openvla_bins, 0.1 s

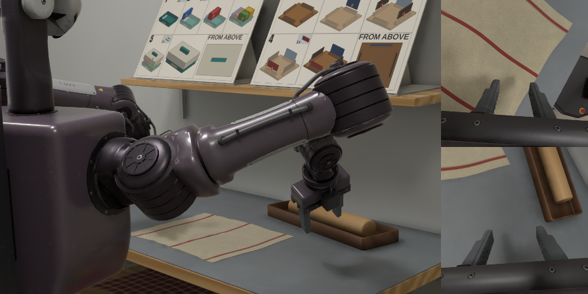R 208 147 1513, 12 69 72, 87 -42 26, 65. L -124 146 1731, 40 91 -7, -34 8 -94, 44. Base. Camera 521, -4 -98 -18

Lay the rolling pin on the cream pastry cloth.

128 131 130 133 118 122 141 130 130 128 129 142 126 88 128 128 128
